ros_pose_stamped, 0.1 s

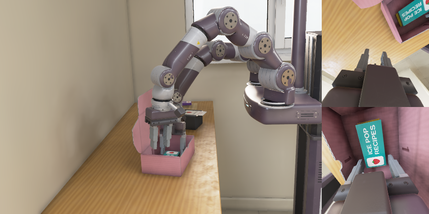R 462 205 35, 4 20 -98, 98 -19 0, 72. L 475 436 161, 10 -2 -99, -81 -58 -7, 37. Base. Camera 317 1452 554, 14 -96 -25, -99 -13 -6
right_pose: {position: {x: 0.4623, y: 0.2047, z: 0.0351}, orientation: {x: -0.766, y: -0.634, z: -0.082, w: 0.066}}
right_gripper: {position: 0.0719}
left_pose: {position: {x: 0.4752, y: 0.4356, z: 0.1611}, orientation: {x: -0.888, y: 0.457, z: -0.050, w: 0.016}}
left_gripper: {position: 0.0372}
base: {forward: 0.0000, left: 0.0000, turn_left: 0.000}

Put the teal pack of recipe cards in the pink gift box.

right_pose: {position: {x: 0.4626, y: 0.2050, z: 0.0358}, orientation: {x: -0.766, y: -0.634, z: -0.082, w: 0.066}}
left_pose: {position: {x: 0.4752, y: 0.4354, z: 0.1612}, orientation: {x: -0.888, y: 0.457, z: -0.049, w: 0.017}}
base: {forward: 0.0000, left: 0.0001, turn_left: 0.000}
